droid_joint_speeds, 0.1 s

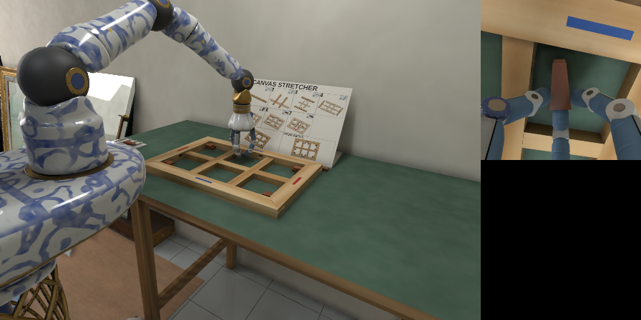R joints -15 60 -37 83 43 50 73, 600 -77 39, 2 0 -100, -31 -95 -1, 17, tips 0 -20 147, 15 10 148, -10 6 147. Torso joints 590. Base. Camera -218 -581 404, 79 49 -38, 54 -84 3

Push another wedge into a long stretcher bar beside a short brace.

[0.00, 0.03, 0.00, -0.04, 0.00, 0.01, 0.02, 0.99, 0.000, 0.000, 0.000, 0.000, 0.000, 0.000, 0.000, 0.000, 0.000, 0.000, 0.000, 0.000, 0.00]
